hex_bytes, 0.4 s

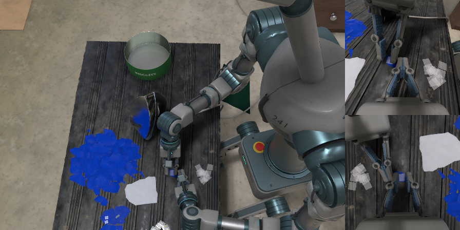R -62 1292 409, -2 89 -46, -100 -2 0, 18. L -25 1305 396, -16 51 84, 98 -3 20, 0. Base. Camera 1323, -4 90 44, 100 4 0

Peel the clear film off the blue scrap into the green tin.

7CD7F587D800800800D147E6805810800800800FFF800800800
